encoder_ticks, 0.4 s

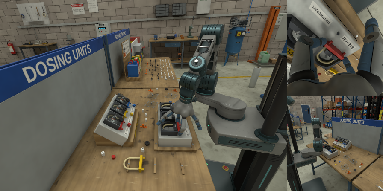R joints 33 -104 3 130 9 43 -37, 334 179 102, 12 2 -99, -21 98 0, 74, tips 0 -46 157, 109 0 150, 0 47 158, -109 0 150. Torso joints 579. Base. Camera 318 803 612, 27 -84 -46, -96 -28 -5
2418,869,2079,3533,2146,2536,1628,74,0,-46,157,109,0,150,0,47,158,-109,0,150,579,0,0,2048

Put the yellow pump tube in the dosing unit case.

2417,869,2070,3528,2148,2549,1626,90,0,-58,157,117,0,144,0,58,158,-117,0,144,579,0,0,2048
